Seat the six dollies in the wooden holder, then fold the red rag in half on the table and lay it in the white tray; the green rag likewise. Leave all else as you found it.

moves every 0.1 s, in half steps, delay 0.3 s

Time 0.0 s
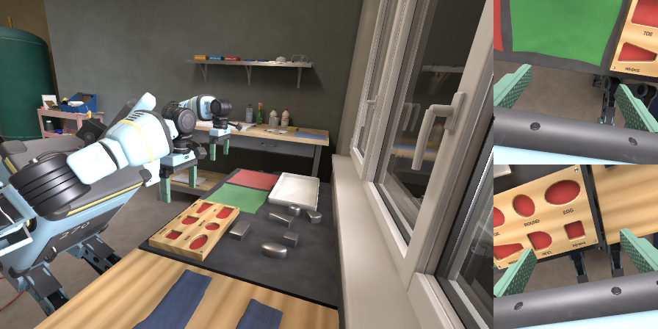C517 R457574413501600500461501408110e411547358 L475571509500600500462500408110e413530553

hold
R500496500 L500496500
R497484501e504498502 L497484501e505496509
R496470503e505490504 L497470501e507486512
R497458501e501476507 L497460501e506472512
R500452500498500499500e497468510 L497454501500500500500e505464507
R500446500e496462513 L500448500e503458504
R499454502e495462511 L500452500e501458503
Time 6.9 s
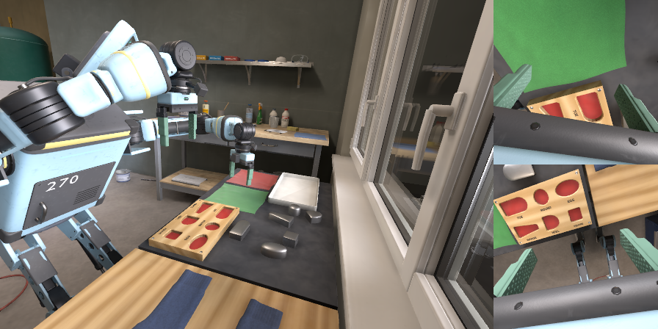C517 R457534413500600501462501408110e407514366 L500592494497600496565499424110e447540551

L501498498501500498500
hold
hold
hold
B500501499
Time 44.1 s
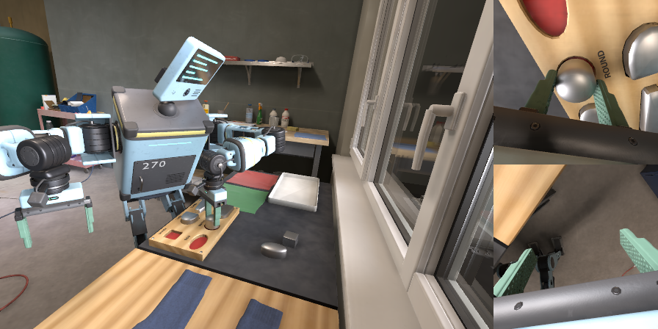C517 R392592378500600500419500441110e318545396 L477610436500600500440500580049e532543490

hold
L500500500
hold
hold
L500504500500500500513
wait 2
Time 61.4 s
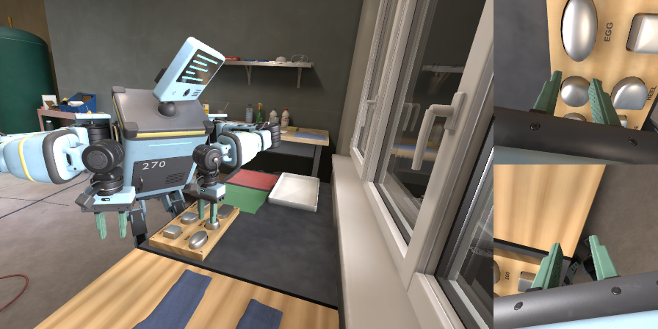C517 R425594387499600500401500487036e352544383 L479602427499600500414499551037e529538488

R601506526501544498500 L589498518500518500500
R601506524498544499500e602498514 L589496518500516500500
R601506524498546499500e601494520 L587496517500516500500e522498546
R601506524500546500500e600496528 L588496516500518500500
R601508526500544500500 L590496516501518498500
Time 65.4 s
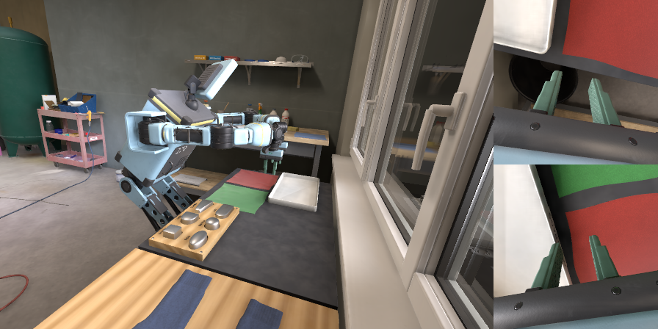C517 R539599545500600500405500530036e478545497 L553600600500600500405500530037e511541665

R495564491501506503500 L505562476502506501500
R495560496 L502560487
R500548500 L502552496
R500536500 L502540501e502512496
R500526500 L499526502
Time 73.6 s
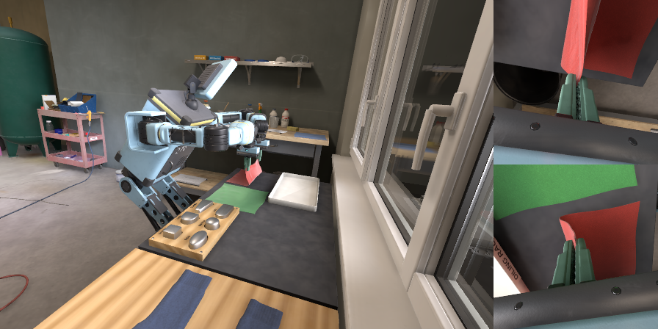C517 R504600555501600500406501535003e474545484 L522601606501600500406501535002e502541682

R459552516 L459552516e489520519
R463548513499500502517 L463548513500500500518
R479524508500500500500 L479526508
R492510503
hold
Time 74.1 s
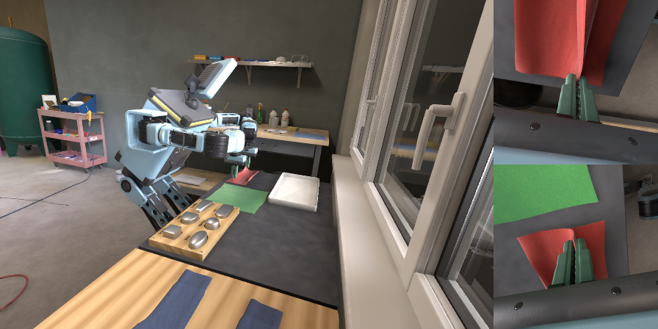C517 R490616560500600500406500535003e474553486 L507616612500600500406500535003e498548687

R497500501501500503500 L497500501501500503500
R478498509506500512500 L478500509503500512500
R456498517508500521500 L456498517508500521500
R446498521509500527500 L446498521509500527500
R449492518510500525514 L448492520510500525514
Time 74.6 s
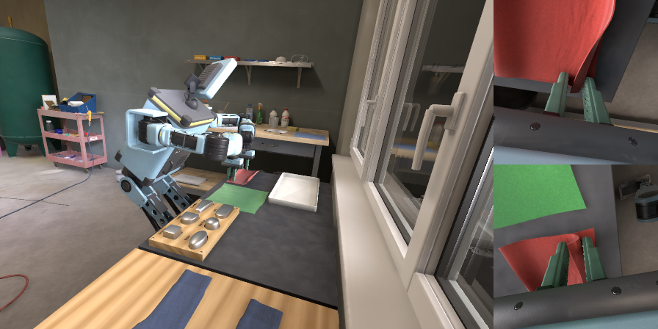C517 R488618561499600500406499535020e474554486 L505619613500600501406500535020e498548688

R476466508505500513500 L475468510
R509444495498500499507 L509444495499500497508e498468504
R548450483494500488500e503452495 L547450480494500488500
R580470472494500484500 L577470468494500484500
R599484465494500484500 L596484462494500484500
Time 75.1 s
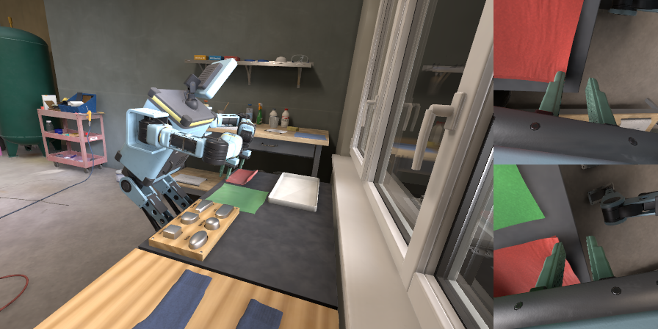C517 R477615565481598507408480534034e474558485 L494615617481598507408480535034e497548689

R599492465494500484500 L596490462494500484500
R585494470494500484500 L584492467494500486500
R569494476495500487500 L568494473495500487500
R540496486497500492500 L541498484
hold
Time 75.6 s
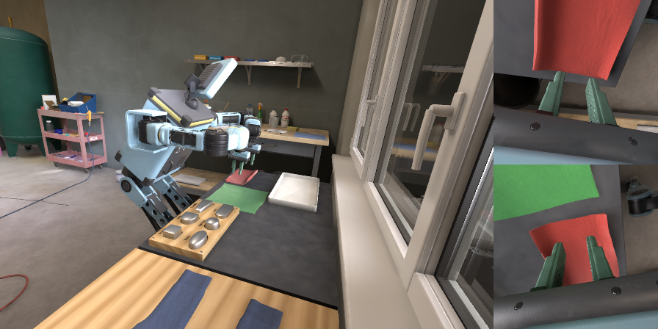C517 R497607558494600503407493535029e474549484 L514607609494600502407494535029e501543683

hold
R500500500
R501504498 L500504500
R500526491 L503524499e502502496
R498546486 L503546499
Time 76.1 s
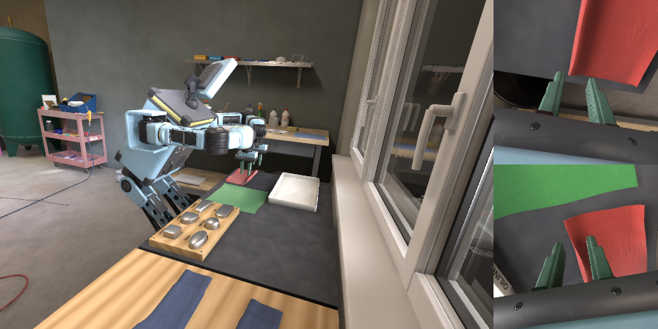C517 R507606554500600500406500535029e474548485 L523606605500600500406500535029e504543679

R500554491 L503554499
R499552497 L500552500
R500540500 L500538500
R498526499 L499526502
R496512503 L495512502
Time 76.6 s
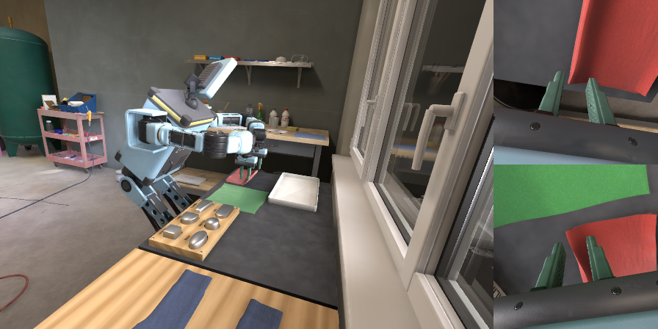C517 R507615552500600500406500535029e473553484 L524616605500600500406500535029e504547678

R492506503500500500491 L492510503500500500491
R489506504 L489510504
R488506506499500502485 L491510505500500500490
R489506504 L488510506500500500500
R492506503500500500494 L489510504500498500493
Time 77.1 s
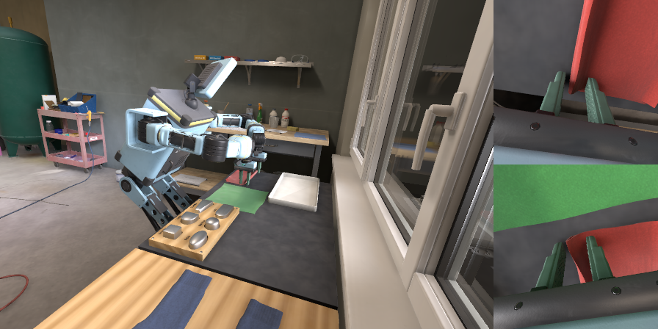C517 R506619552500600500406500535026e473555484 L523619605500600500406500535021e504549678

R492506503500500500494 L489510504500500500494
L491510505501500503500
L491510505501500503500
hold
hold
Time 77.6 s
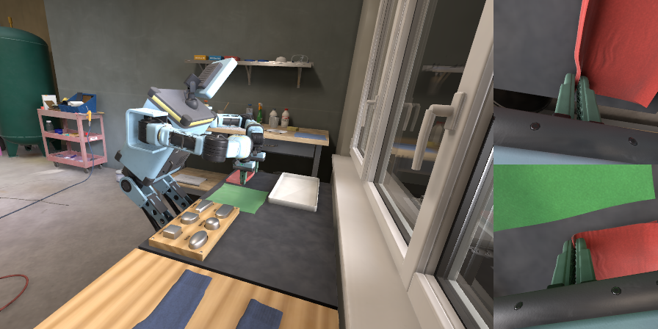C517 R504619553501600500406501535003e473555484 L522619606502600499406502535006e504549680

hold
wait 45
R508476497497500496500 L507480499499500497500
R522446491496500489500 L521448492497500492500e500474500
R536420486494500484500 L537418487494500484495e498462504
R542414482494500484500e499440497 L544408481493500481500e500460500
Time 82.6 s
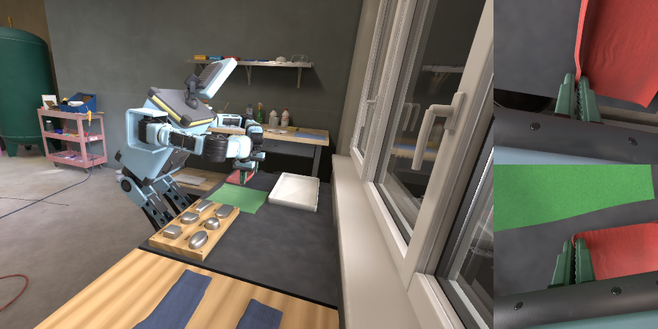C517 R504619553501600500406501535003e473554484 L522619606501600499406502535005e503548680

R552412479493498481500 L553410477492498479500e502462492
R562418472491498478500 L563416470492498476500
R570432465490498475500 L570432465492498474500
R579442460491498473500 L576442461491498473500
R585454457491498472500 L571458463490498475500
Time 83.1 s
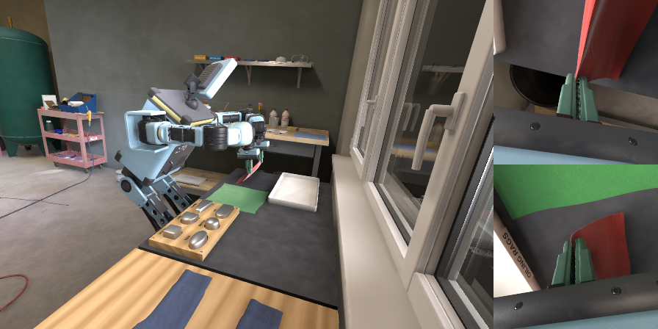C517 R514599549515599495407515534003e473542483 L532599602516599494407517534002e503540679

R590464455491498472500 L563472466492498476500e510492478
R593474454490498471500 L574480462492498474500e513494473
R596484457489498472500 L590482456491498473500e517500464
R597496460491498473500 L599490456491498473500e520506459
R598504463492498476500 L600498459491500473500
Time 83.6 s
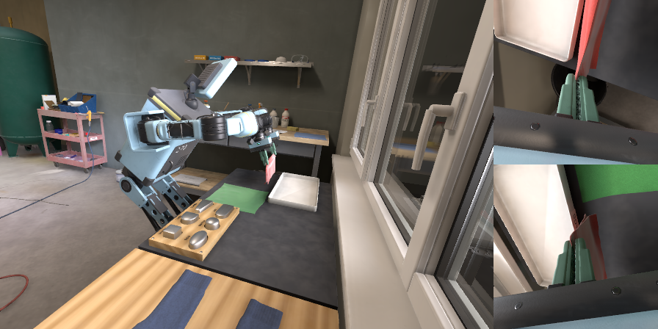C517 R536585538538592487414540530003e472534482 L550586592537592487413540530002e506536673

R599516465492498479500 L600510463492500476500
R597520469494500480500 L601516466493500477500
R596524471495500478500 L601522466493500477500e516522448
R593524472494500480500 L598520467492502479500
R583520475495500482500 L587518471493502481500
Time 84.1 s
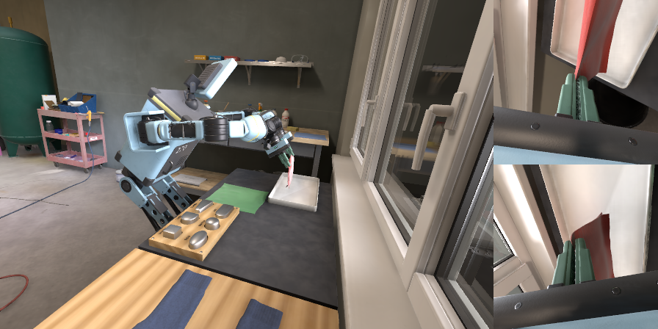C517 R562584527558579481425561524003e474537486 L576584581558580481424561525002e511538662

R567518481496500485500 L569516477494500484500
R538512490496498489500 L539510488
hold
L500500500
hold
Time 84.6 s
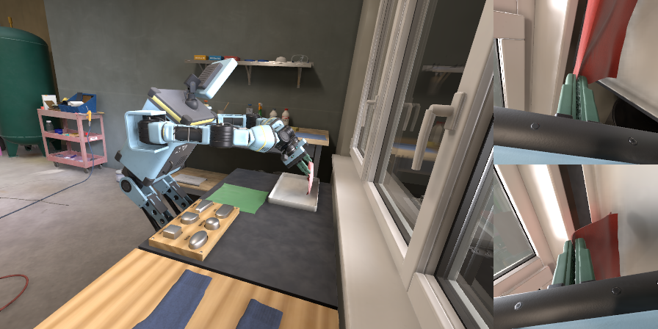C517 R585589519570568477436574521003e478545498 L600589573570567477436574521002e515545648

hold
R502502501
L501502498
L501502498499500497500
hold
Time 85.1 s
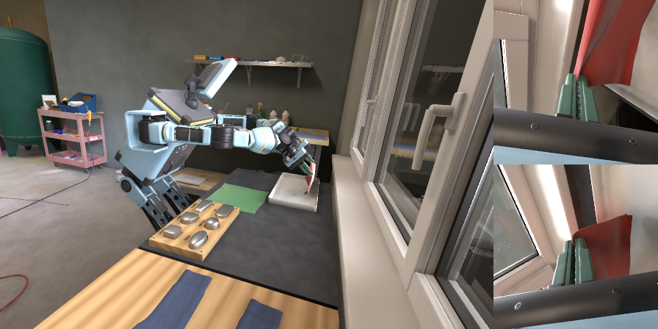C517 R587589519572566477437575520003e478546499 L602589573571566477437575521002e515546646

L500500500500500500500
hold
hold
hold
hold
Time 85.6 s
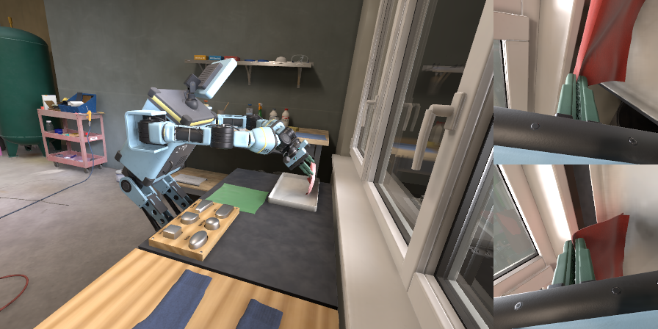C517 R587589519572566477437575520003e478546499 L602590573572566477438575521002e515546646

hold
hold
hold
hold
hold
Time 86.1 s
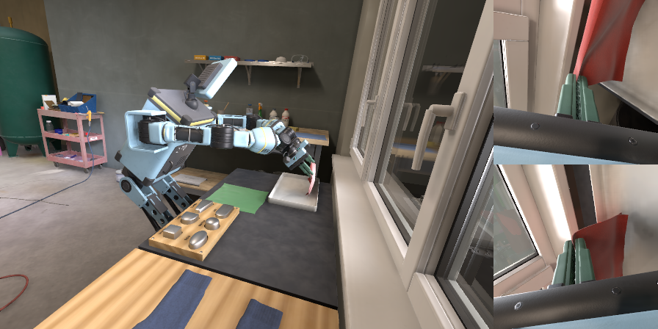C517 R587589519572566477437575520003e478546499 L602590573571566477437575521002e515546646

hold
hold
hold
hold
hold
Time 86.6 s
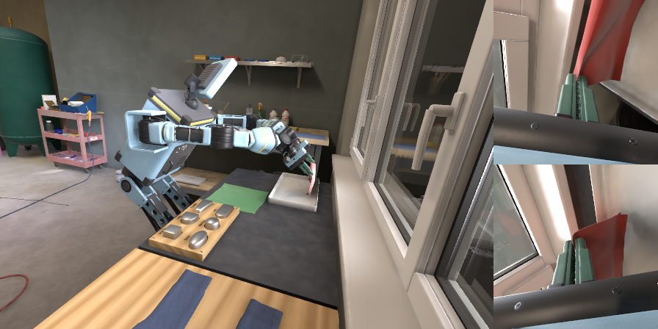C517 R587589519572566477437575520003e478546499 L602590573571566477437575521002e515546646

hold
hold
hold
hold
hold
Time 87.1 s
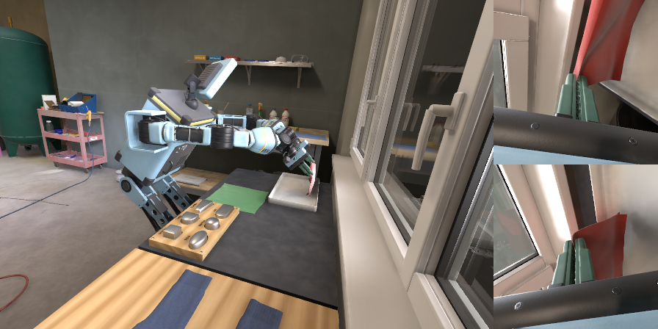C517 R587589519572566477437575520003e478546499 L602590573571566477437575521002e515546646

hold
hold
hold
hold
R495504502501500503500 L495504502
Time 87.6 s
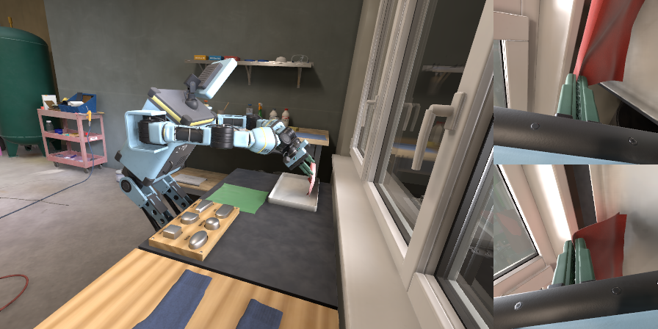C517 R587589519572566477437575520003e478546499 L602590573571566477437575521002e515546646

R473524509504500511500 L473524509502500510500
R450546516507500519500 L449548518506500520500
R434560522508500524500 L436560523510500525500e494504526
R427564523509502527500 L429566524509500527500e494502526
R424564524509500528500 L426568524509500528500
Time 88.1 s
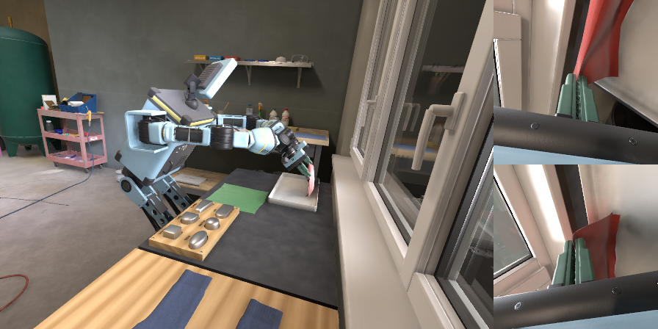C517 R581594521566572479432570522003e478547496 L596595575567571478432570522002e515547649

R426566524509500528500 L426568524510500529500
R433558523508500526500 L433560523509500527500
R442550519507500523500 L442550519507500523500
R466528510505500513500 L465530512505498513500
R488510503
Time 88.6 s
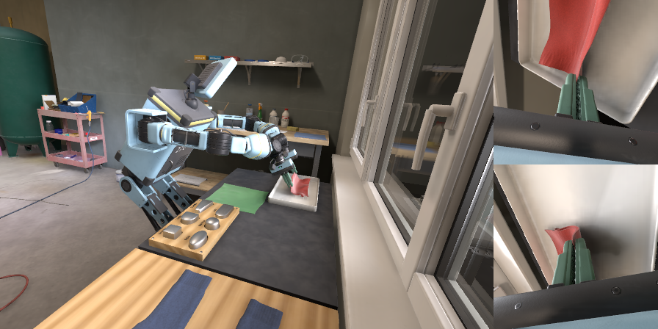C517 R563610527549586484418551527003e476550491 L579610580549586484419551527002e514549654

L498500499
R500500500 L500500500
hold
R502500501500500500521 L502500501500500500522
hold
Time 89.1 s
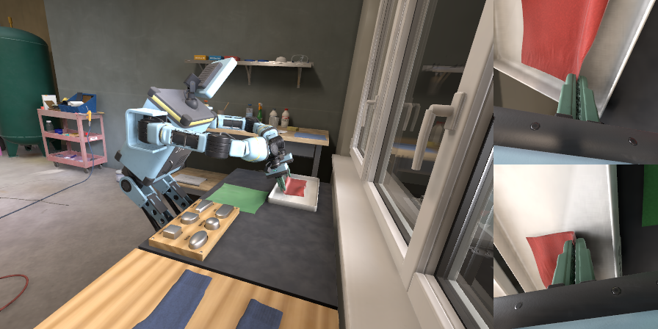C517 R557615529542590486415544528003e475553489 L572616582542590487415544528002e513551656

R500500500
hold
R498494499 L498494499499500502500
R489468504502500505500 L489468504502500505500
R476440508504500511500 L476440508504500511500
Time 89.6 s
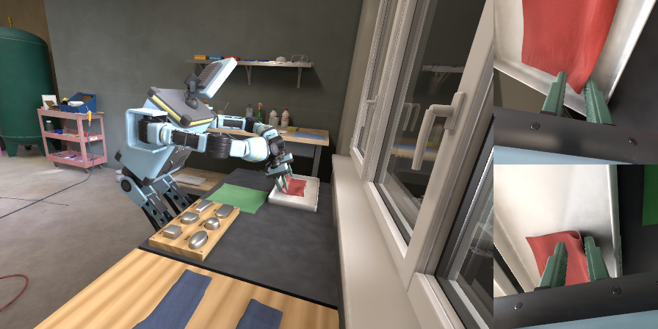C517 R557615529542590487414544528024e475553489 L572616582542590487415544528024e513551656

R451430514507500519500 L451430514507500519500e496458518
R430438511508500526513e492458476 L430440513508500526512e497458512
R426462478508500526500 L429462482508500526500e503474484
R433484441507502523500 L436484443508500521500e512486448
R443508415507502519500 L445506416507502517500e516496421
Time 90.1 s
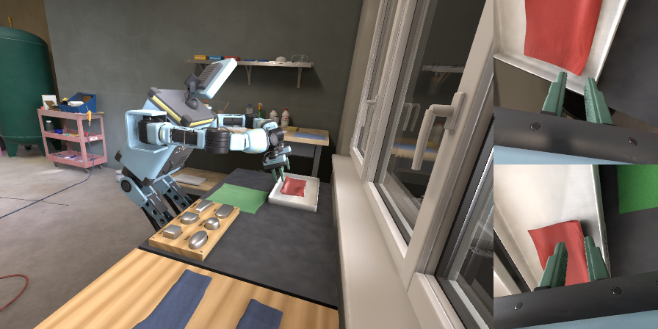C517 R549603531532594490411534529025e475548487 L565604584532594489411534529026e513545658

R454512407506502514500 L456510408506502514500e513502413
R456512406505502513500 L460512408506500512500e508506409
R456514406503500512500 L460514408504500511500e504510404
R456510406504500511500 L461510406502502510500e497504403
R456514406503502512500 L461512406504502511500
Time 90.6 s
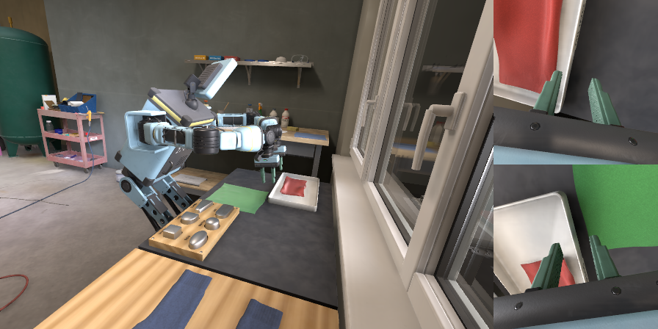C517 R534601513516599495407516532037e466544470 L549602566515599495407516532036e515541645

R456514406503502512500 L461514406504502511500
R460512408504502511500 L460512408504502511500
R462510417504502511500 L464510418503500508500
R468508432503502508500 L472508433502500505500
R482506463500500504500 L485504462
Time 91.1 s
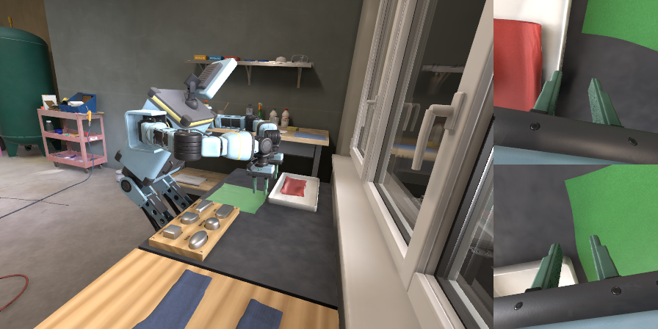C517 R521605485504600499406504533037e450547451 L537605538503600499406503534036e513545613

R494502488 L495502487499500502500
L502500501
hold
hold
hold
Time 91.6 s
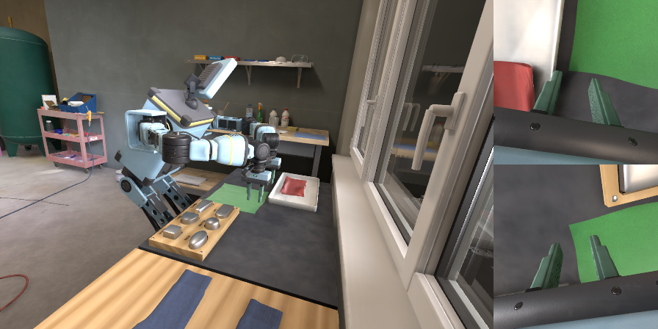C517 R516606476500600500406500534037e445548447 L534607529500600500406500534036e509547602

hold
R501500498 L500498500
hold
hold
hold
R496524505501502503500 L496524498501502503500e497508496
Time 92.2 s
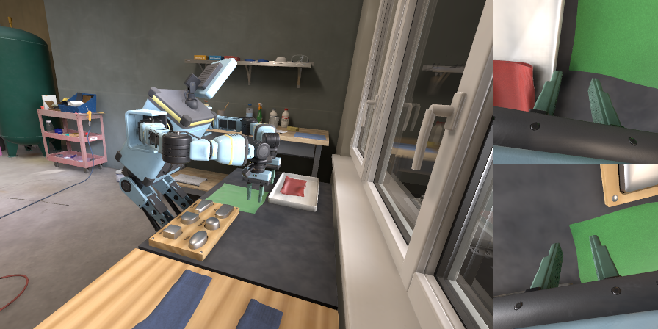C517 R517606475500600500406500534037e445548448 L534606529500600500406500534036e509547602

R492548507503502504500 L493548497e496520489
R493558505501502503500 L493558497501502503500e495528491
R496552503 L498552499
R499540502 L500540500
R500526500 L500526500
R495512502 L495512502
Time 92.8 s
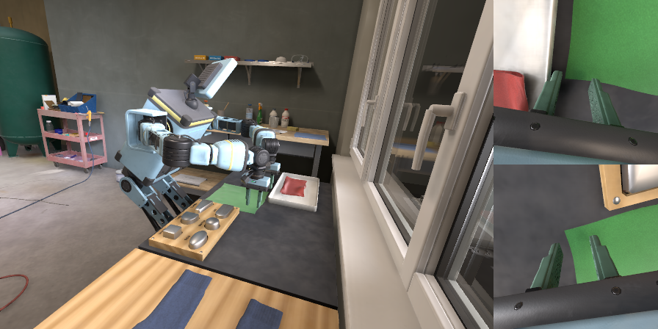C517 R515614476498600501406498535037e446551448 L532614529498600501406498535036e508550601

R489506504500500500488 L489504504500500500489
R487506505 L487504505
R485506504502500501479 L489504504500500500490
R488506503 L488506506500500500490
R490506502500500500497 L491506505500500500496
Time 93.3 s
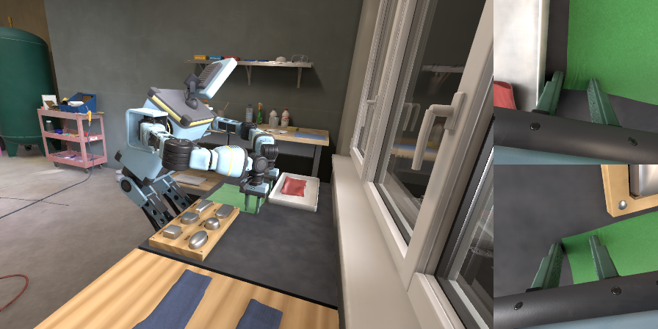C517 R515620477499600500406499535035e445554448 L531620529498600501406498535027e508554601

R490506502 L492506503
R493506501499500502494 L495506502502500501494
R496506500499500502494 L495506502502500501494
R501506498500500500500
hold
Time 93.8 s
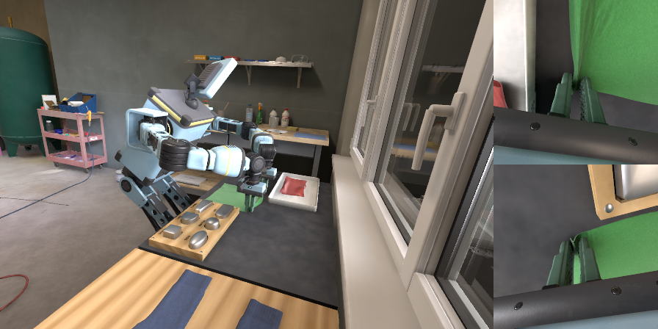C517 R511620478498600501406498535005e443554447 L528620530498600500406498535006e509554603

hold
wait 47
R490474502 L491474505499500497500
R477442507499500497500e479468483 L478442509e512460526
R457424515 L456424517499500497495e514448536
R436428523 L434430526
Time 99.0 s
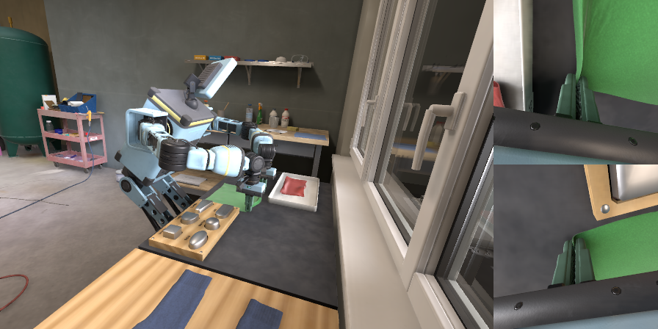C517 R510618478498600501406498535003e443553446 L527618530499600500406499535003e509553604

R425434526 L424436528
R419446530500500500500 L419448530
R414470532 L413472534e507480528
R409502532 L410502535e505488522
R416536531 L418536532
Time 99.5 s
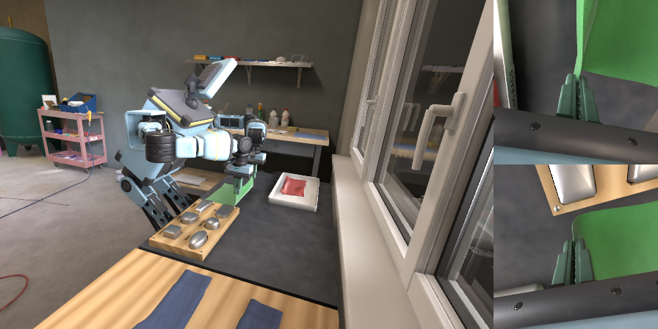C517 R494600485500600500406500535003e431545440 L511600537500600500406501535002e513542614

R427558527 L429560528
R439564522 L440566524
R449558518 L450558521
R456552517e485516495 L456552517
R463546513500500500517e488510497 L463546513500500500518
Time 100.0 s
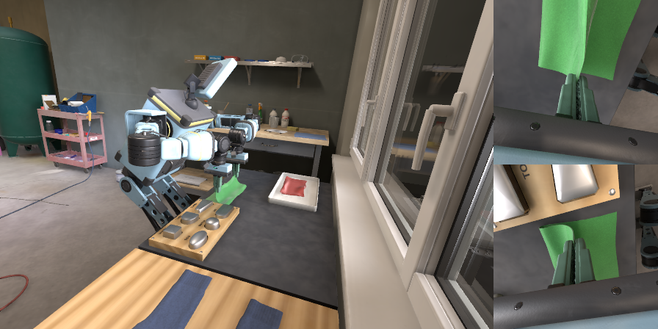C517 R474607492500600500406500535003e423547436 L491608544500600500406500535002e514543617

R479526508e494508499 L478528509
R492510503 L494510504
hold
R500500500
hold
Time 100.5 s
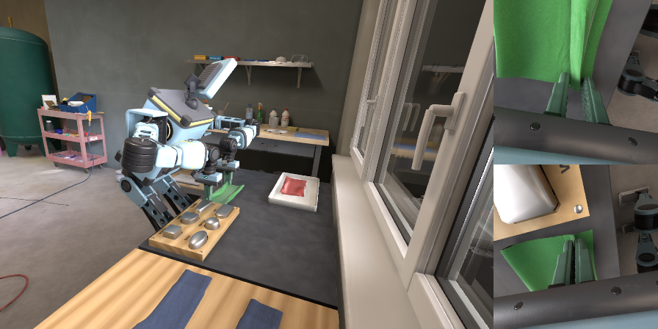C517 R465618495500600500406500535003e419552435 L482618547500600500406500535020e514550617

hold
hold
R496500503501500503500 L497500501501500503500
R476500508503500512500 L476500508505500513500
R455498516508500521500 L454498518509500522500
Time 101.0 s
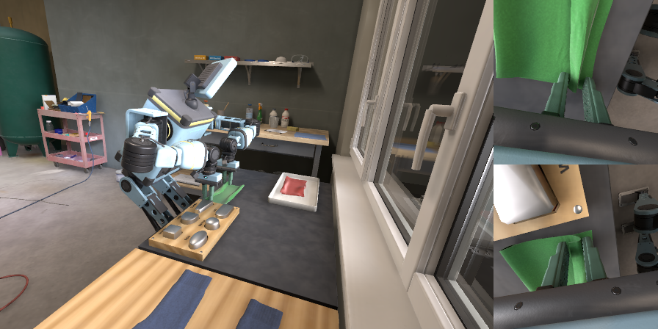C517 R465618495500600500406500535020e419552435 L482619547500600500406500535020e514550617

R446498521509500527500 L446498521510500525500
R451492519510500525514 L449494518508500524514e501510503
R478466509 L475468510
R509442495499500497504 L508444497499500497500
R548450483494500488500e509470500 L549448481497500488495
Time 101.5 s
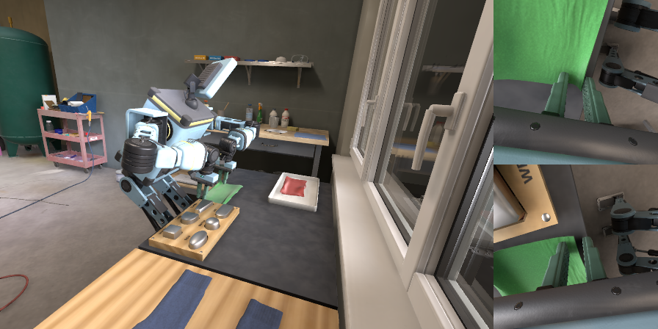C517 R455617499482598507408481534025e419553435 L472618551482598507408481535030e514554617

R580472472494500486500e525480508 L580468467494500484500
R599486465494500484500e531488510 L597484460493500483500
R599492465494500484500e532492511 L599490461494500484500
R586494468494500484500 L585494465495500487500
R570494474495500487500 L568494473495500487500
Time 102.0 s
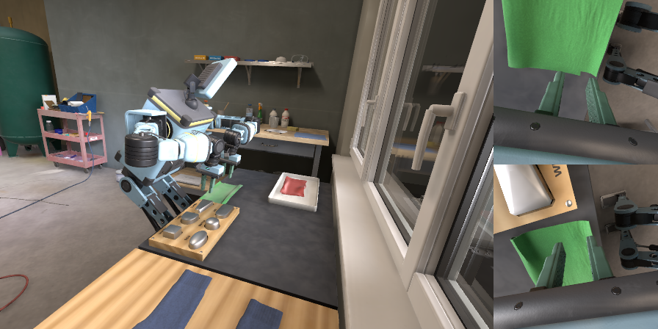C517 R466607495489599504407489535029e421548435 L483608547490599504407489535029e514547618

R543496485 L540496486
L513498495
hold
hold
hold
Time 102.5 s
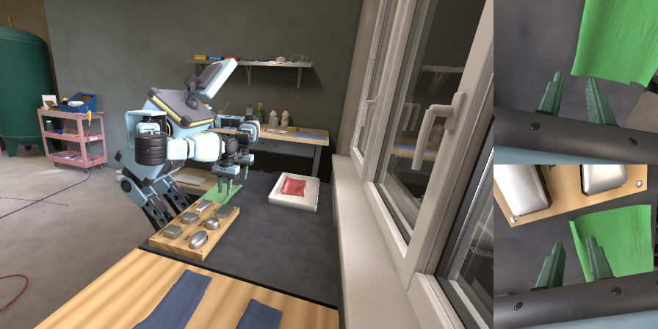C517 R484606489499600501406499535029e427547438 L501606540500600500406500535029e513545616

hold
R495524496 L497526501
R490548493 L496550500
R492558494 L496558500e499526497
R499552497 L498550499e498520495
R500540500 L500538500
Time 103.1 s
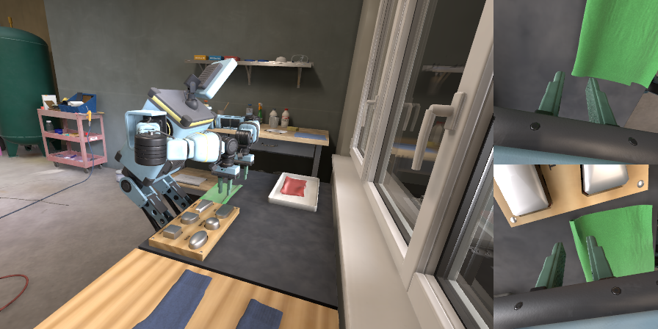C517 R484608488500600500406499535029e427548437 L501608540500600500406500535029e513546616

R499526502 L499526502
R497510501 L495512502
R492506503500500500491 L492510503500500500491
R489506504 L489510504
R489506504500500500487 L491510505500500500489
